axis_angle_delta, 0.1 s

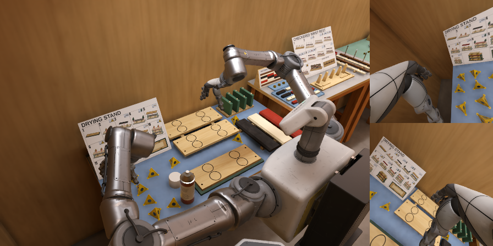R 558 -68 359, 0 0 -100, 100 0 0, 104, tips 9 -10 133, 25 112 135, 7 113 135, -11 113 131. L 474 450 304, 0 0 -100, -87 -50 0, 104, tips 9 10 133, 25 -112 135, 6 -113 135, -11 -113 131. Base. Camera -206 690 1085, 62 -48 -62, -62 -78 -1

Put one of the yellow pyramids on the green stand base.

right position: 0.0 0.0 0.0; rotation: -0.99 0.00 0.13 0.1
left position: 0.0 0.0 0.0; rotation: -0.84 0.54 0.07 0.1; thumb: 0.0 0.0 0.0; middle: 0.0 0.0 0.0
base: 0.6 -4.5 3.2
